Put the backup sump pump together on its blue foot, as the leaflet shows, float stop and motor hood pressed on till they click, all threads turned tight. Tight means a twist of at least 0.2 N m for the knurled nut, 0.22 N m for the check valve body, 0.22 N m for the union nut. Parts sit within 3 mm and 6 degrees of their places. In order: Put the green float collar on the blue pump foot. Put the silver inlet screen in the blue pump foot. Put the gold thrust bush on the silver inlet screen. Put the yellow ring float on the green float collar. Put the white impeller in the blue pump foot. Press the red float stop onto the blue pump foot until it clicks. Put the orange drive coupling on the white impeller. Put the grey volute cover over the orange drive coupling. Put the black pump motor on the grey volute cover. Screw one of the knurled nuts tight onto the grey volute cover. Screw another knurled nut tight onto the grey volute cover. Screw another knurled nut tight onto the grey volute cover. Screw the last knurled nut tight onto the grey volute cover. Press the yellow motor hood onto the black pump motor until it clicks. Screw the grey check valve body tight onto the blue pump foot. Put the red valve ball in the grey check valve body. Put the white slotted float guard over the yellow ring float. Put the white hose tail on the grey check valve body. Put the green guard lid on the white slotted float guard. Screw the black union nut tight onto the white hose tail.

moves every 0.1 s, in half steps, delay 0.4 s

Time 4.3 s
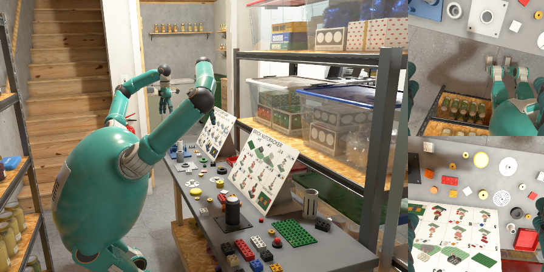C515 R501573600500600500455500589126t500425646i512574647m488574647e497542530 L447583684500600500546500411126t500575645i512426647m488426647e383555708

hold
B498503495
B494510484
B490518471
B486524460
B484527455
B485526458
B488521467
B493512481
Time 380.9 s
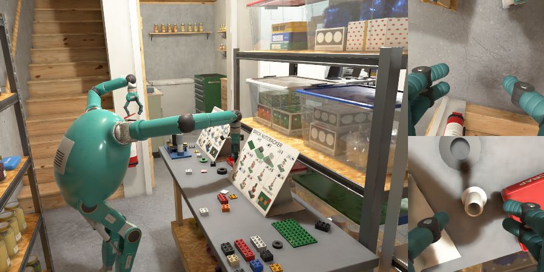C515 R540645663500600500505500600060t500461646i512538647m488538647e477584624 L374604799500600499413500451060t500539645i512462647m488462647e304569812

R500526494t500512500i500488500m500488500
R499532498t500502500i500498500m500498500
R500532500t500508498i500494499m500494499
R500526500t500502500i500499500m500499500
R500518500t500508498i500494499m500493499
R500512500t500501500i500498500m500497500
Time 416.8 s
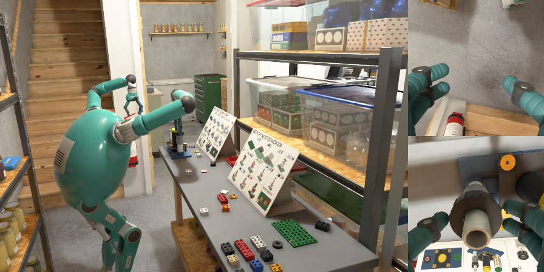C515 R459623732501600501465500594060t500461645i512538646m488538646e477568659 L374604799500600499413500451060t500539645i512462647m488462647e304568812

R500500500500394500500
R500502502500394500500e503512503
R500500502500394500500
R498498500500394500500
R500500500502392500500e504512501
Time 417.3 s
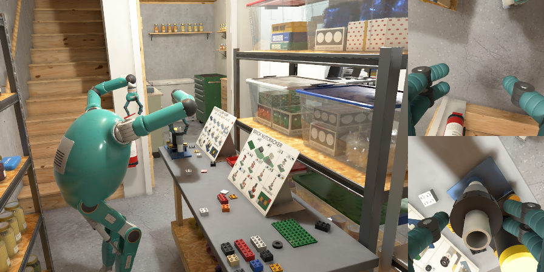C515 R459623732500600501402500521060t500461645i512538646m488538646e478572660 L374604799500600499413500451060t500539645i512462647m488462647e304568812

R502502500502392500500
R500500500500394498500
R500500500500394498500e503512505
R500502500500416500500
R500504500500460500500
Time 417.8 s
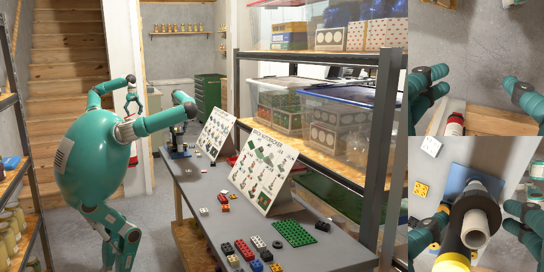C515 R459623732499600501430500429060t500461645i512538646m488538646e479576661 L374604799500600499413500451060t500539645i512462647m488462647e304568812

R500504500500490500500
hold
hold
Rt500505500i500495500m500495500
hold
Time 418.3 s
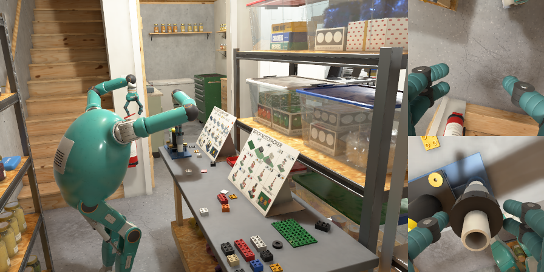C515 R459623732500600500500500400060t500461645i512538646m488538646e480579662 L374604799500600499413500451060t500539645i512462647m488462647e304568812

Rt500505500i500495500
Rt500505500i500495500m500495500
Rt500500501i500499500m500495500
Rt500501500m500500501
Rt500507498i500495499m500496499
Rt500514496i500490498m500492498
Rt500518495i500487497m500487497
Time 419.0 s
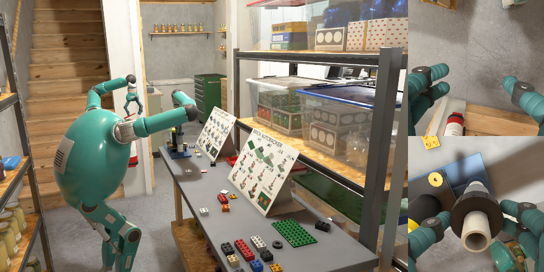C515 R459623732500600500500500400051t500465646i512534647m488533647e480579662 L374604799500600499413500451060t500539645i512462647m488462647e304568812

hold
R500500500500524500500t500517496i500486497m500487497
R500500500500568500500e498488493
R500500500500596500500
R500500500500606500500
R500500500500608500500e497486497
R498500500500608500500
R498500500500606500500
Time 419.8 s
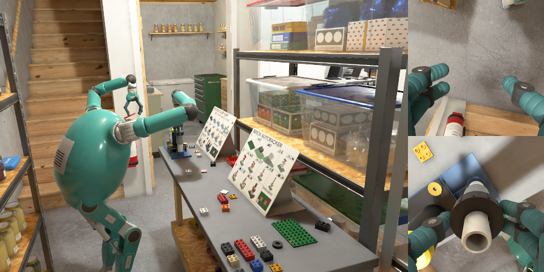C515 R459624732500600501468500405048t500467645i512532646m488532646e480578661 L374604799500600499413499451060t500539645i512462647m488462647e304568812

R498498500500606502500e494482499
R498498500500606502500
R498498500500608500500
R498498500500608500500
R498498500500606500500e494484499
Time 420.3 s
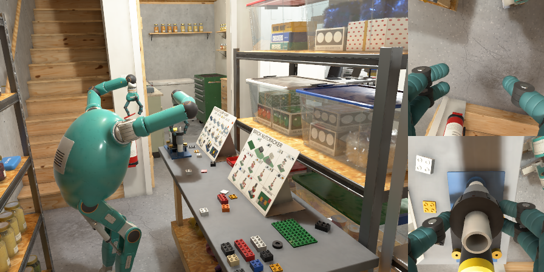C515 R459624732500600501403501476048t500467645i512532646m488532646e479575660 L374604799500600499413500451060t500539645i512462647m488462647e304568812

R498498501500606500500
R498498501500608500500
R500498502500608500500e494482500
R500498502500606500500
R500498502500606500500
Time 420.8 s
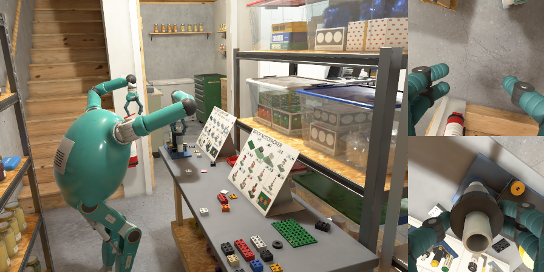C515 R459624732501600501428500569048t500467645i512532646m488532646e478571659 L374604799500600499413499451060t500539645i512462647m488462647e304569812

R500498502502608500500e494486499
R500498502502608500500
R500498502500608500500
R500496500500608500500e492482500
R500496500500606500500
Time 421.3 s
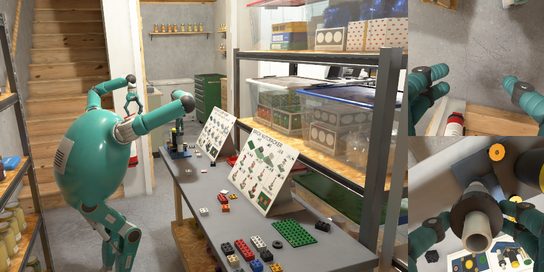C515 R459624732501600500520500598048t500467645i512532646m488531646e477567660 L374604799500600499413500451060t500539645i512462647m488462647e304568812

R500498500500606500500
R502498500500608500500e492482500
R502496500500608500500
R500496500500608500500
R500496500500606500500
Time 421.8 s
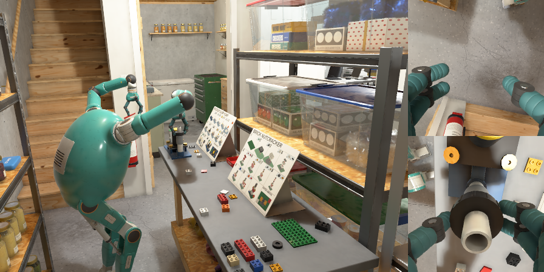C515 R459624732501600500593499536048t500467645i512532646m488532646e475563659 L374604799500600499413500451060t500539645i512462647m488462647e304569812

R502496500500608500500e490480499
R500496500500584500500
R500496500500540500500
R500496500500510500500
hold
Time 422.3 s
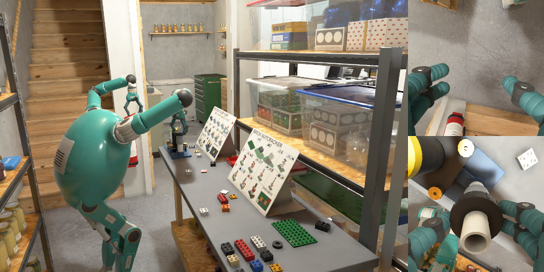C515 R459624732500600500580500440048t500467645i512532646m488531646e473560659 L374604799500600499413500451060t500539645i512462647m488462647e304568812

hold
Rt500509498i500494499m500494499
Rt500499500i500499500m500499500
Rt500498500i500501500m500502500
Rt500498500i500503500m500503500
Rt500497500i500504500m500504500
Rt500497500i500504500m500504500
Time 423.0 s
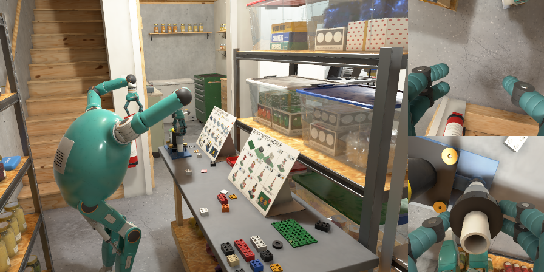C515 R459624732500600500560500420049t500466645i512532646m488532646e472557659 L374604799500600499413500451060t500539645i512462647m488462647e304568812

Rt500497500
Ri500502500
Rm500502500
hold
R500500500500476500500
R500500500500432500500
R502500500500404500500e506512501
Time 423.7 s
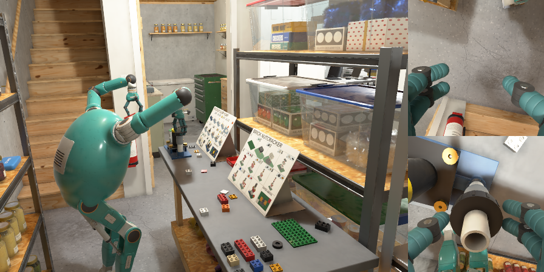C515 R459623732500600500560500420059t500461645i512537646m488537646e472557659 L374604799500600499413500451060t500539645i512462647m488462647e304568812

R500500500500396500500
R500500500500394498500
R500500500500392500500e506512500
R500500500500392500500
R498500500500392500500
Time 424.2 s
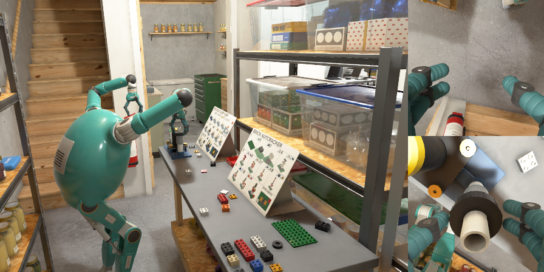C515 R459623732500600500592500461060t500461645i512538646m488538646e473559659 L374604799500600499413500451060t500539645i512462647m488462647e304568812

R500500500500392500500
R500500500500392500500e504510499
R500500500500394500500
R500500500500394500500
R500500500500394500500e506514500
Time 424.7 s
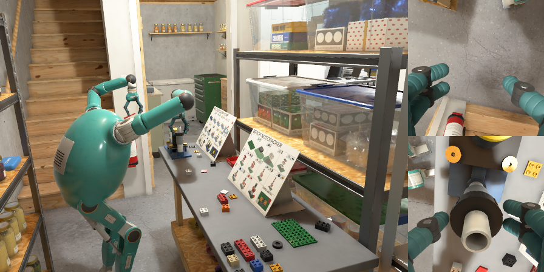C515 R459623732501600500582499557060t500461645i512538646m488538646e475563659 L374604799500600499413500451060t500539645i512462647m488462647e304568812

R500500500500392500500
R500500500500392500500
R500502500500394500500e504512499
R500500500500394500500
R500498500500392500500
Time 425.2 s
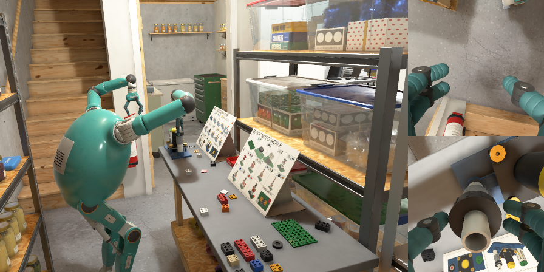C515 R459623732501600501495499600060t500461645i512538646m488538646e477567659 L374604799500600499413500451060t500539645i512462647m488462647e304568812

R500500500500392500500e503510503
R500502500500394500500
R500500500500394500500
R500500500500392500500e503512505
R500500502500392500500
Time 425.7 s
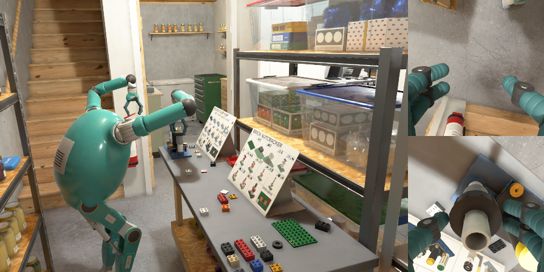C515 R459623732501600501413500549060t500461645i512538646m488538646e478571660 L374604799500600499413500451060t500539645i512462647m488462647e304569812

R500500500500394500500
R500500500502394500500e504514501
R500500500502394500500
R500500500500394500500e503512503
R500500500500392498500
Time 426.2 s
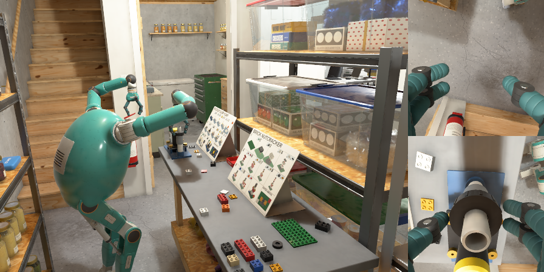C515 R459624732500600500412500452060t500461645i512538646m488538646e479575660 L374604799500600499413500451060t500539645i512462647m488462647e304569812

R500502500500416498500
R500506500500460500500
hold
hold
R500500500500500500500
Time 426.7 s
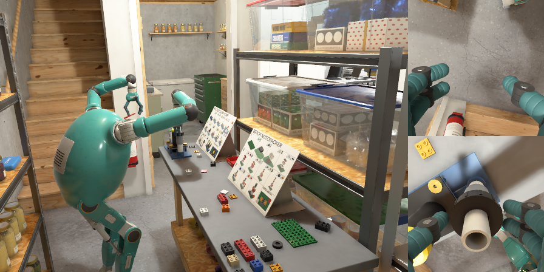C515 R459623732500600501491501400060t500461645i512538646m488538646e480578661 L374604799500600499413500451060t500539645i512462647m488462647e304568812

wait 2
Rt500505500i500495500m500495500
hold
Rt500505500
Rt500505500i500495500m500495500
Rt500501500i500495500m500495500
Ri500500501m500500501
Rt500507499i500496500m500496500
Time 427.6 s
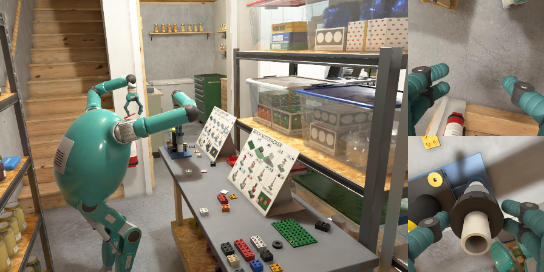C515 R459624732500600500501500400054t500464645i512535646m488535646e480580662 L374604799500600499413500451060t500539645i512462647m488462647e304568812

Rt500514497i500491498m500492498
Rt500518496i500487497m500487497
hold
R500500500500524500500t500518495i500486497m500487497e499490498 Le500502500
R500500500500566500500
R498500500500596500500t500517496
R498500500500606500500e497486497
R498500500500608500500
R498500500500606500500
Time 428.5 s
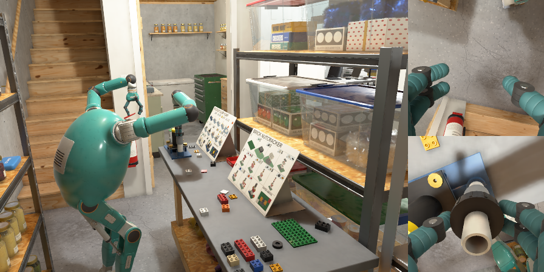C515 R459624732500600500494500400048t500467645i512532647m488532646e480579661 L374604799500600499413500451060t500539645i512462647m488462647e304568812

R498500500500608502500e495482497
R498498500500608502500
R498498500500608500500
R498498500500606500500
R498498501500606500500e494482499
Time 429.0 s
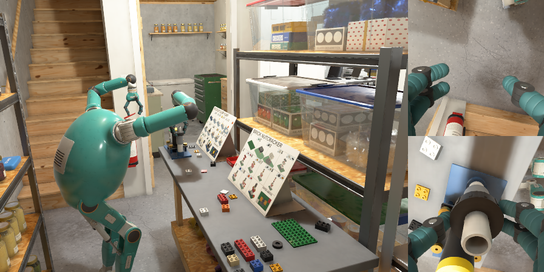C515 R459624732501600501415501448047t500467645i512532647m488532646e480576660 L374604799500600499413500451060t500539645i512462647m488462647e304568812

R498498501500606502500
R498498501500608502500
R500498502500608500500
R500498502500608500500e494482500
R500498502500606500500
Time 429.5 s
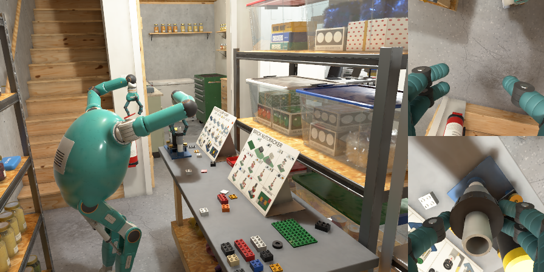C515 R459624732501600501410501544047t500467645i512532647m488532646e478572660 L374604799500600499413500451060t500539645i512462647m488462647e304568812

R500498502502608500500
R500498502502608500500
R500498502500608500500e492480498
R500498502500608500500
R500498500500606500500
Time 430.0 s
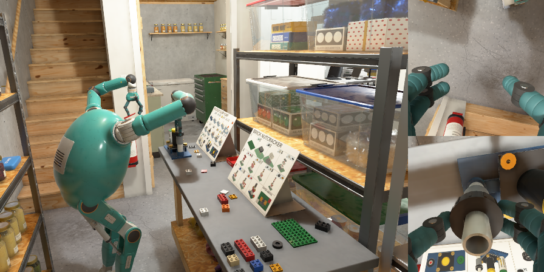C515 R459624732501600500489500599047t500467645i512531647m488532646e477568660 L374604799500600499413500451060t500539645i512462647m488462647e304568812

R500498500500606500500
R502496500500608500500e492482500
R502496500500608500500
R500496500500606498500
R500496500500608500500e492484500
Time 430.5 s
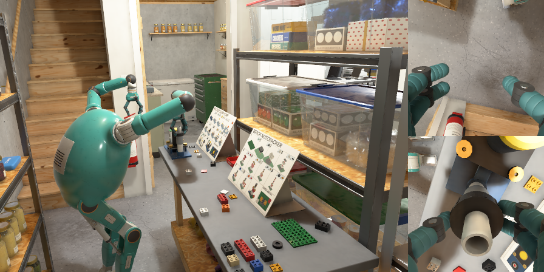C515 R459625732501600500578499562047t500467645i512532647m488532646e476565659 L374604799500600499413500451060t500539645i512462647m488462647e304568812

R502496500500608500500
R500496500498608500500
R500496500500582500500e492484500
R500496500500540500500
hold
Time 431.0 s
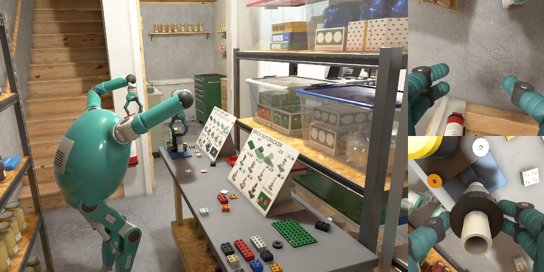C515 R459625732500600500594500467047t500467646i512531647m488532646e474561659 L374604799500600499413500451060t500539645i512462647m488462647e304568812

hold
hold
hold
R500494498
R500492498
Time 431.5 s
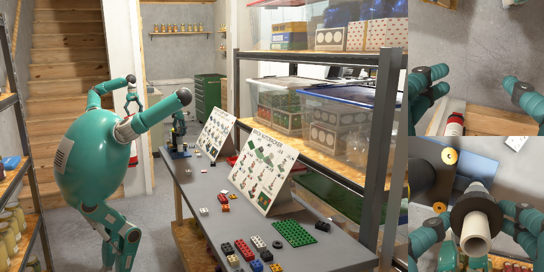C515 R459625732500600500560500420047t500467646i512531647m488532646e472558659 L374604799500600499413500451060t500539645i512462647m488462647e304568812

hold
hold
R500500500
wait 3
Rt500512497i500492498m500492498
Rt500503500i500498500m500498500
Rt500499500i500501500m500501500
Rt500498500i500502500m500502500
Rt500497500i500503500m500503500
Rt500495500i500506500m500505500
Ri500505500
Rt500498500
hold
hold
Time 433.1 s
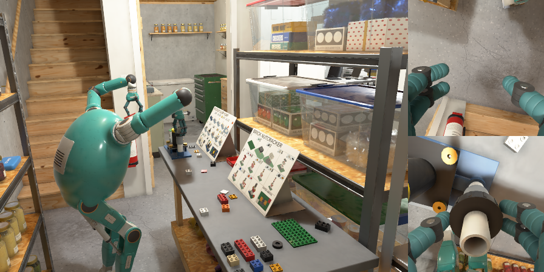C515 R459624732500600500561500420053t500464646i512534647m488534646e472558659 L374604799500600499413500451060t500539645i512462647m488462647e304568812

R498498500500486500500
R500496500500448500500
R500496498500412500500
R500498498500396500500e506512500
R500498500500394500500
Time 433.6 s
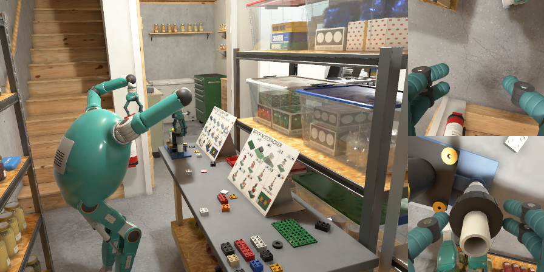C515 R459624732500600500562500421060t500460646i512538647m488538646e472558659 L374604799500600499413500451060t500539645i512462647m488462647e304568812

R500498500500394500500
R500500500500394500500e506514500
R500500500502394500500
R500500500502394500500
R500500500500394500500e504508501
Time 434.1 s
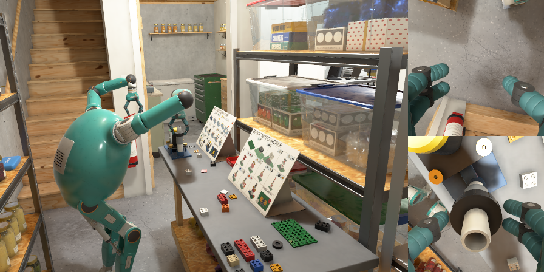C515 R459623732501600499600499494060t500460646i512538647m488538646e474561659 L374604799500600499413500451060t500539645i512462647m488462647e304568812

R500500500500396500500
R500500502500394500500
R500502500500394500500
R500500500500394500500e504510499
R500500500500394500500
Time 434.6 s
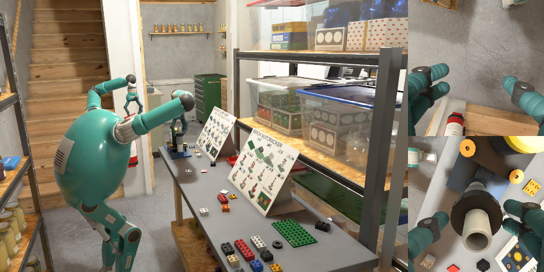C515 R459623732501600500559499580060t500460646i512538647m488538646e476565659 L374604799500600499413500451060t500539645i512462647m488462647e304568812

R500500500500394500500
R500500500500394500500e504512499
R500500500502396500500
R500500500502396500500
R500500500500394498500e504512501
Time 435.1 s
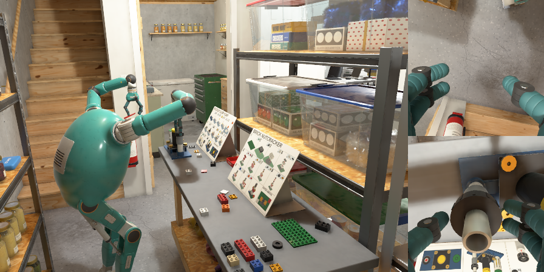C515 R459624732501600501464500593060t500460646i512538647m488538646e477569659 L374604799500600499413500451060t500539645i512462647m488462647e304568812

R500500500500394498500
R500500500500394500500
R500500500500394500500e503512503
R500500500500394500500
R500500500500406500500
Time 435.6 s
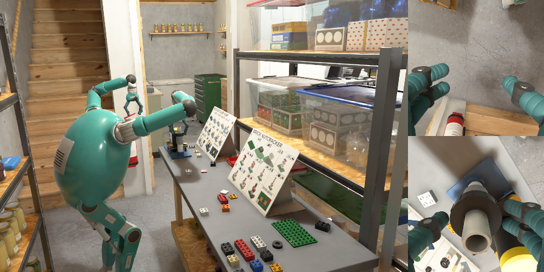C515 R459624732501600501402500522060t500460646i512538647m488538646e479573659 L374604799500600499413500451060t500539645i512462647m488462647e304568812

R500504500500448500500
R500504500500484500500
hold
hold
hold
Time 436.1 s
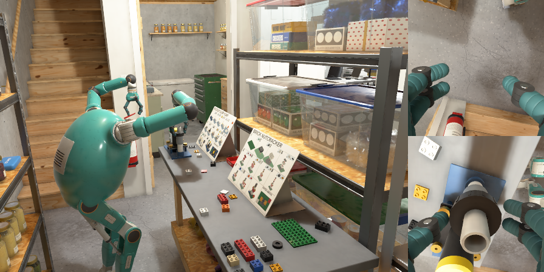C515 R459624732500600501423500436060t500460646i512538647m488538646e480577660 L374604799500600499413500451060t500539645i512462647m488462647e304568812

hold
R500502500
R500504500
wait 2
Rt500502500i500498500m500498500
Rt500505500i500495500m500495500
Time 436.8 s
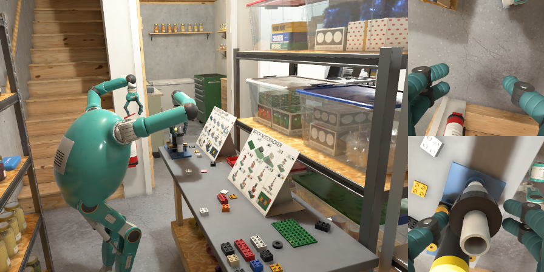C515 R459624732500600501424500434060t500460646i512538647m488538646e480577660 L374604799500600499413500451060t500539645i512462647m488462647e304568812

Rt500505500
Rt500505500i500495500m500495500
Rt500500499i500495500m500495500
Ri500495500m500495500
Ri500495500m500501500
Rt500506499i500497499m500498499
Rt500513498i500494498m500493498
